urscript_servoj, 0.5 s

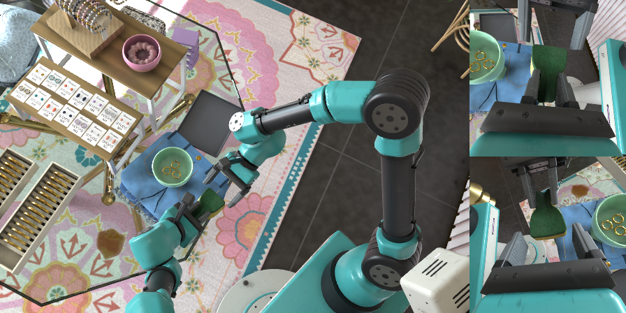R joints -13 28 120 59 41 54, 451 -22 248, -2 82 -57, 100 1 -1, 79. L joints 0 25 140 -111 -38 -155, 450 60 241, -1 -82 -57, -100 1 0, 28. Camera 239 305 1482, 19 -32 -93, -71 -70 9
servoj([-0.2255, 0.4889, 2.0905, 1.0210, 0.7177, 0.9463]) # right
rq_move(40) # right
servoj([0.0029, 0.4321, 2.4520, -1.9293, -0.6606, -2.7130]) # left
rq_move(178) # left

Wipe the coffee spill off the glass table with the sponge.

servoj([-0.0250, 0.3600, 2.1466, 1.0065, 0.7323, 0.9709]) # right
servoj([0.2218, 0.3923, 2.4445, -1.9018, -0.6609, -2.7383]) # left
rq_move(188) # left
